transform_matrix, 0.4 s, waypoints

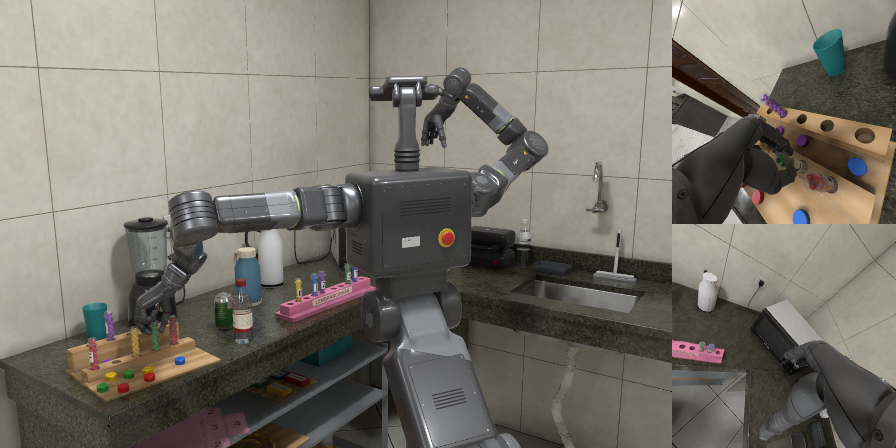R 390 -328 540, 0 0 -100, 100 0 0, 96, tips 15 -12 123, 21 106 124, 4 106 125, -13 107 122, -28 104 102. L 267 614 92, 0 0 -100, -26 -97 0, 15, tips 15 -29 124, 24 -59 125, 6 -60 125, -10 -40 66, -21 -39 59. Base. Camera -1372 790 681, 90 -39 -19, -40 -92 -1
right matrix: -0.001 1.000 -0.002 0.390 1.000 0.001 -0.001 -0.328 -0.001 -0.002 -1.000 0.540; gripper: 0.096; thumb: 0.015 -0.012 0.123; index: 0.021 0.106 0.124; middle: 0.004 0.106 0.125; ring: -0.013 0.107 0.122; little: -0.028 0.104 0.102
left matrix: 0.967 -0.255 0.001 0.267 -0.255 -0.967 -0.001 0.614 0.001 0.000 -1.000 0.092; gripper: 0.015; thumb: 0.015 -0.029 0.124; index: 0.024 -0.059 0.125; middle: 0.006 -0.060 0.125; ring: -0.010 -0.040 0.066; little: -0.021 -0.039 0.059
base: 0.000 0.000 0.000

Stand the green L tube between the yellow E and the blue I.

right matrix: -0.001 1.000 -0.003 0.390 1.000 0.001 0.000 -0.328 0.000 -0.003 -1.000 0.540
left matrix: 0.967 -0.255 0.001 0.267 -0.255 -0.967 -0.001 0.614 0.001 0.000 -1.000 0.105; gripper: 0.000; thumb: 0.016 -0.039 0.122; index: 0.024 -0.056 0.124; middle: 0.006 -0.055 0.123; ring: -0.009 -0.040 0.060; little: -0.020 -0.040 0.055
